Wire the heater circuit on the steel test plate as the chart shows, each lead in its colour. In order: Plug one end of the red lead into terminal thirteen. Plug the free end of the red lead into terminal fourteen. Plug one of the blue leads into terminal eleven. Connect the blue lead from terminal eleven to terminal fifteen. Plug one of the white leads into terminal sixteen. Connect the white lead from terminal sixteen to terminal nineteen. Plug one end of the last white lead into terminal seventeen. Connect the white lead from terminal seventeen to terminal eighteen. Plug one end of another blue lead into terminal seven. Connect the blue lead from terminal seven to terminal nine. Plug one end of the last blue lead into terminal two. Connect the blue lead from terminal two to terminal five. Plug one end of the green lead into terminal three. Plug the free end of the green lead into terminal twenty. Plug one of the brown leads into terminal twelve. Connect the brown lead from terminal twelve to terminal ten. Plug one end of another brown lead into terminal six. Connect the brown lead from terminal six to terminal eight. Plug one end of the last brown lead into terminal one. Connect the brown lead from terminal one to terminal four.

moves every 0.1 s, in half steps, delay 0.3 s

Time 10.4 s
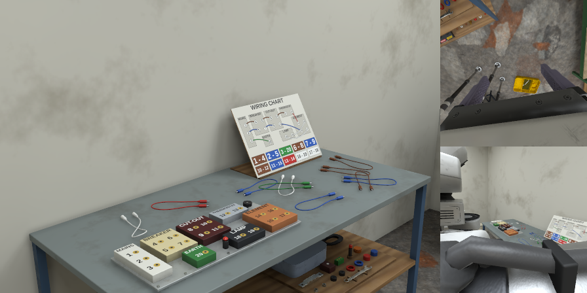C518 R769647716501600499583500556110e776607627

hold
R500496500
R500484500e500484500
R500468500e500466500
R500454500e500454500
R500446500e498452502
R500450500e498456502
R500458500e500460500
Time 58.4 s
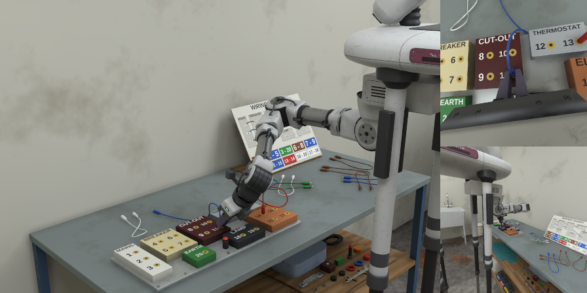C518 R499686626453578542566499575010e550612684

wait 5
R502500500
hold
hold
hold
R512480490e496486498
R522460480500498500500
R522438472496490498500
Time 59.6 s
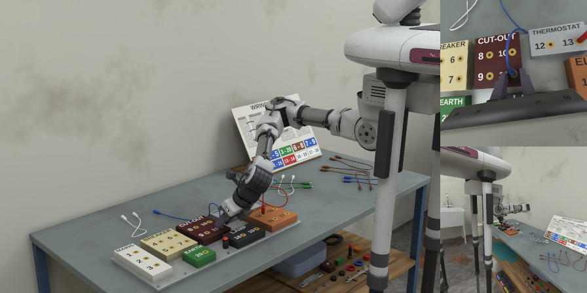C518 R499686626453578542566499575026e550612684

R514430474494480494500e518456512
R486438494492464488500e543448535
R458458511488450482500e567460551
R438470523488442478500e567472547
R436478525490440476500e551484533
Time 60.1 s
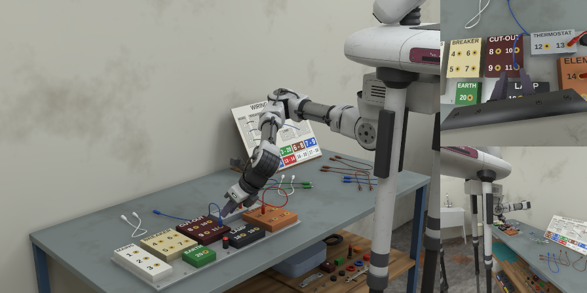C518 R502672620452582532554499584026e554603687

R436478527494440476500e532486519
R438482527496440476500
R438484525498440476500
R440488523502440476500
R444490521506440476500
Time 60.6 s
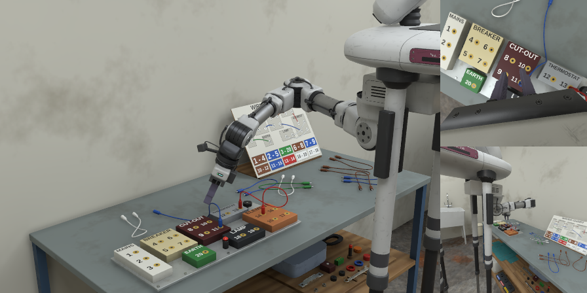C518 R486665626463593502504500600026e565598694

R446492521508440476500
R448492521510438476500
R448494519512438478500e437496443
R450496519516440480500
R450496519520440482500
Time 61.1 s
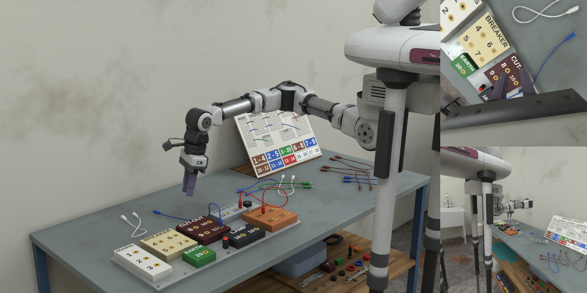C518 R470662632487599492452500588026e554601686

R452498519520440484500
R452498519522438486500
R456500523524438488500
R462504527526440490500e469494443
R471508536526440494500e481490466
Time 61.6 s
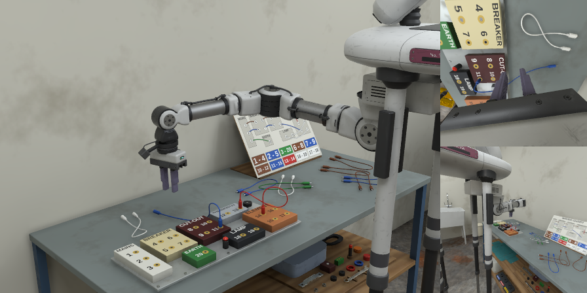C518 R457661637504600506413501550026e538600668

R479512544528438496500e496492490
R491518552528438500500e510490518
R499524556526440502500
R511530564524442504500
R519536570524442508500
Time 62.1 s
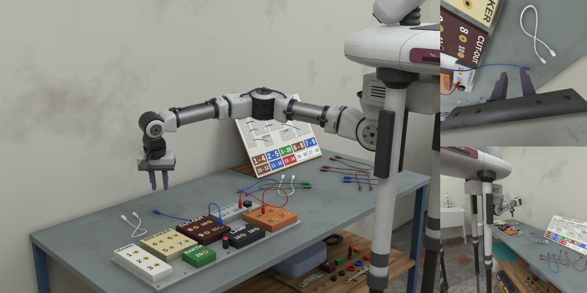C518 R450663646499595532400500496026e534599662

R527540576522444510500e563486579
R531542577522444512500e569486577
R531544571520448512500e571492571
R527544562516454512500e567502563
R521540546510466510500e549508545
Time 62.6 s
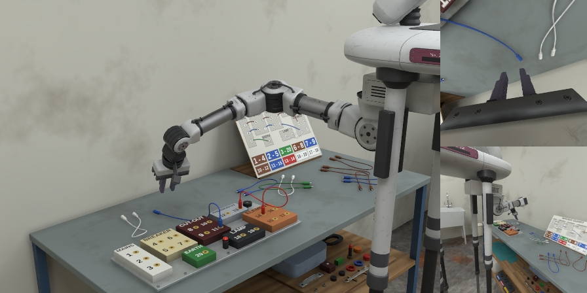C518 R455673665472585544415500447026e548596680

R513536530506478506500
R506522514502490504500
R502508504
R500500500500500500500
hold
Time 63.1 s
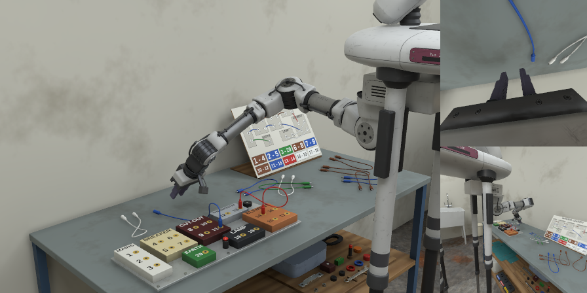C518 R460683676454579541433500425026e559598691

hold
R482506498502502502500
R464512493
R444522489502502502500
R434526487504502504500
R438534487504502504500
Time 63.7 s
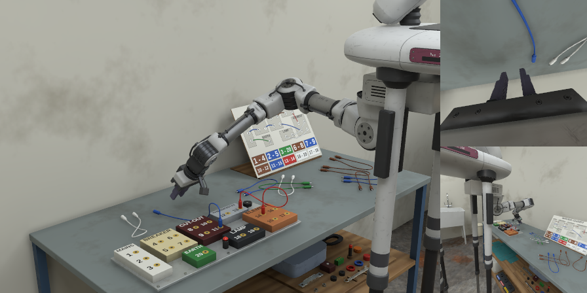C518 R458683676453578542433500426026e557600689

R450536489504502504500
R472536496e476526476
R490534498
R500528500
R502520500
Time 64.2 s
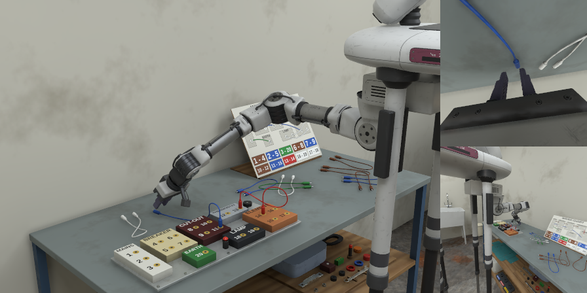C518 R443691673452575545432500427026e546610680

hold
R500512502
hold
hold
R500508502500500498474
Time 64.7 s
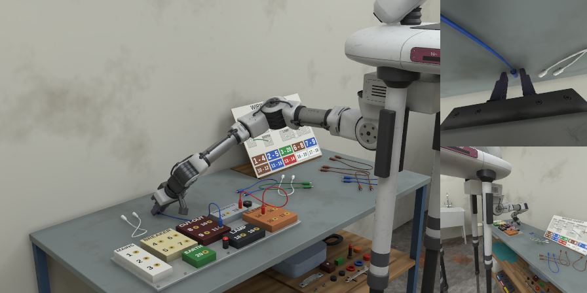C518 R443695673451575545432500427026e546612679

R500506502
R500504502
hold
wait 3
R502504502
hold
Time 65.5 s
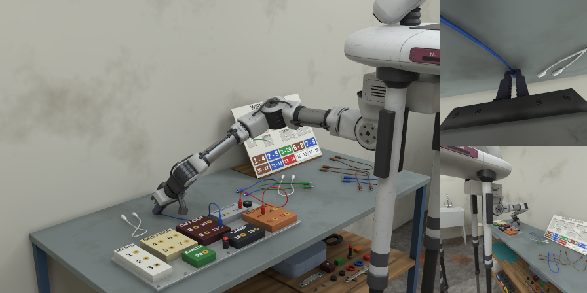C518 R442695673451575545432500427010e545612679

hold
R502482502
R506456500498502498500
R526432492490510492500
R552426483482518482500e522440516
R574428473472526476500e526442518
R591436468466532473500e532452523
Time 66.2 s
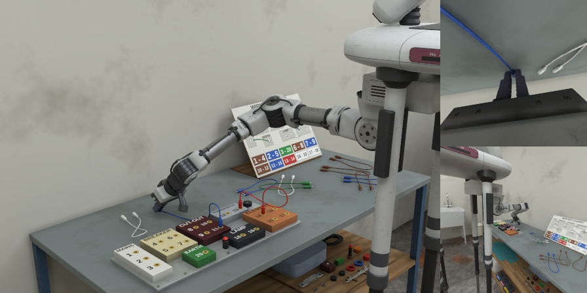C518 R444689673453576545431500428010e547607681

R599442466462534473500e538466529
R601446466460534473500e541472531
R601450466458534475500e551480537
R601454466456534479500e559488541
R603458466456534481500e569498545
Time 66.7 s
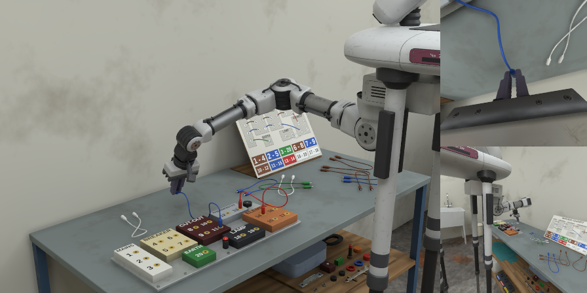C518 R465672665481593530415499448010e557595688

R605460466454536483500e577506547
R603462466452536487500e589514550
R603464464452534491500e603520550
R603466464452534493500e613530546
R603466464452534497500e623538540
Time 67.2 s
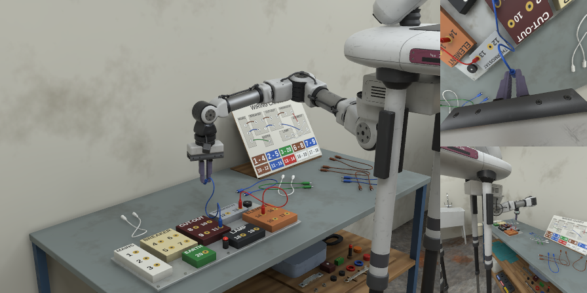C518 R492661657501600495403500477010e576594700

R601468466452534499500e633548532
R603472466454534501500e648558523
R603480466454534505500
R599496466456532507500e660582491
R583538469462528509500e648590475
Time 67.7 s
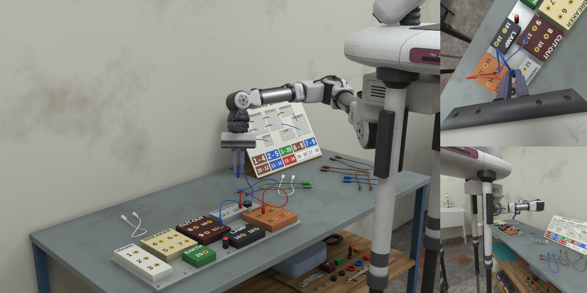C518 R518653648496589455400499508010e609604709

R564582475470522507500e623594464
R540604483480514506500e581588463
R520606490490508502500e544568473
R508588496e518544484
R504564500500500500500e506530490
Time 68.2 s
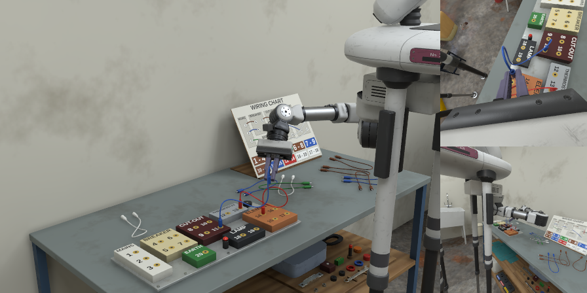C518 R540663640476569432406500533010e643627703

R502532502e502512496
hold
R500500500
hold
hold
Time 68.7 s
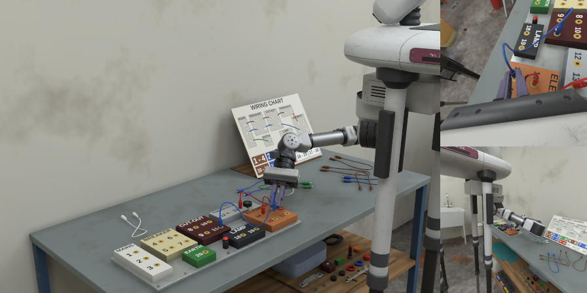C518 R542679639474567430406500535010e645634700

hold
R502512496500500496500
R504522492498500494500
R502522494498500494500
R500516498
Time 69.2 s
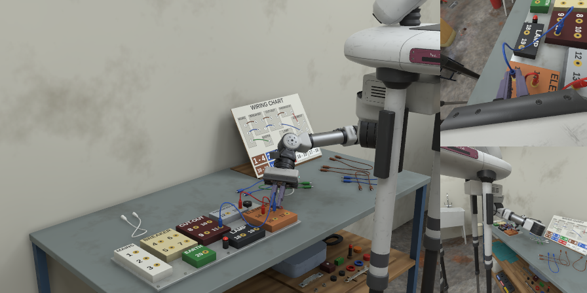C518 R542680639475567430406501534010e645634700

R500516498
R500520498502500500500
R500526498
R498532498504500498500
R498528498
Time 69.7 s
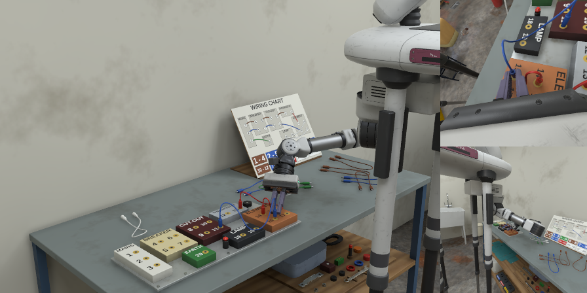C518 R542685638477567430406504535010e644636700

hold
R498518498504500498500
R498512500502500498500
R498506500
R498500500e496488506
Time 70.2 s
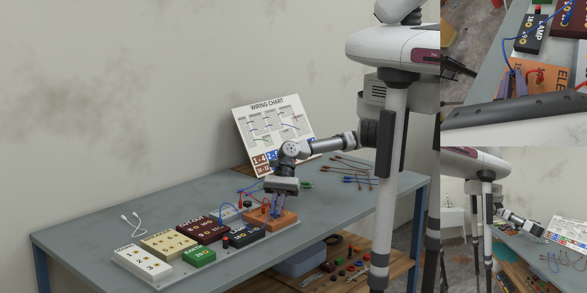C518 R542686638476567429406503535010e644638700

hold
hold
hold
R500500500500500500516
hold
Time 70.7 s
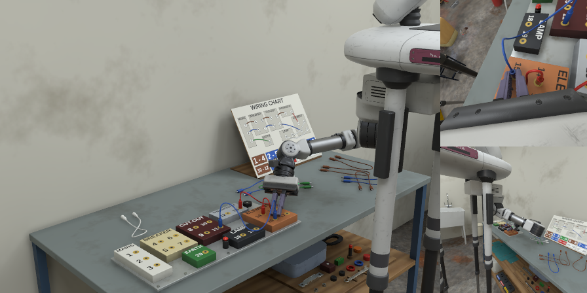C518 R542686638477567430406504534010e644636700

hold
hold
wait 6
R506486516
R511468534
R521448554
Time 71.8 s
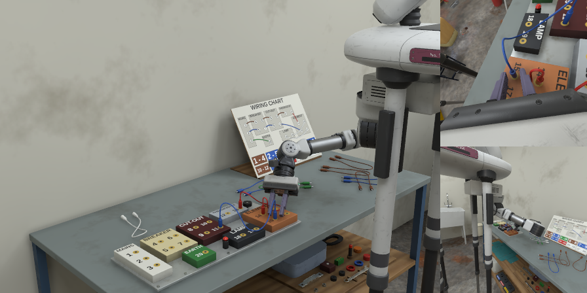C518 R542686638477567430406504534026e644636700

R527432570500500502500e544464491
R529418582502500502500e540452493
R521410582504498500500e518444502
R485408560514490496500e466430527
R449408533524484492500e413414545
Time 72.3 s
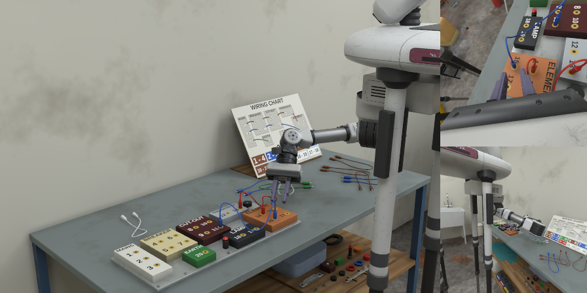C518 R547673651476567430406503535026e652628698

R422414511532480491500
R412424501536480491500e363392536
R404436496538478493500e356396520
R400446496540476495500e354404502
R396468494542476497500e352416485
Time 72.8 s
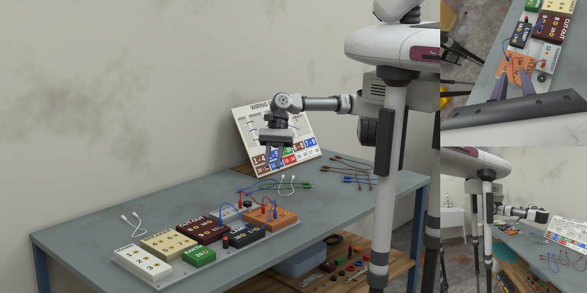C518 R537650662488581443403502524026e631605707

R392492494544476497500e354434474
R392518494544476499500e359454464
R392540494544476501500e369472458
R398558496544476503500e379488454
R400568498542478505500e387498450
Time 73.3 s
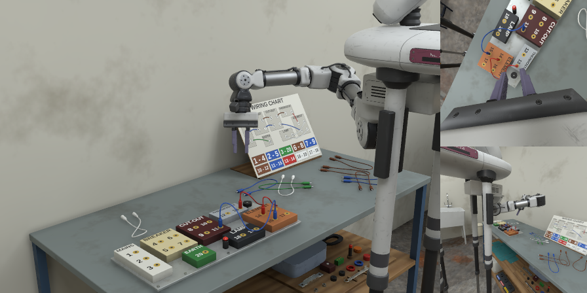C518 R510641661501597476400501502026e592585703

R402576498542478507500e395508446
R402578496542478509500e401516442
R402578496540476511500e407526440
R400574496540476511500e413530437
R398570498542476515500e417536433
